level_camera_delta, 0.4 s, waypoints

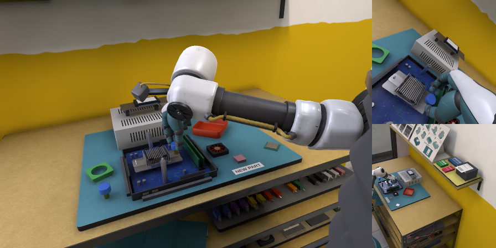R -46 285 509, -1 100 0, -39 0 92, 29, tips 16 25 125, 23 69 125, 6 69 125, -10 41 66, -21 39 60. Base. Camera 356, -3 42 91, 100 7 0

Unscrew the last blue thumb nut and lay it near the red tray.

R501501500500601498501t500500500i500500500m500500500r500500500l500500500 B500500500
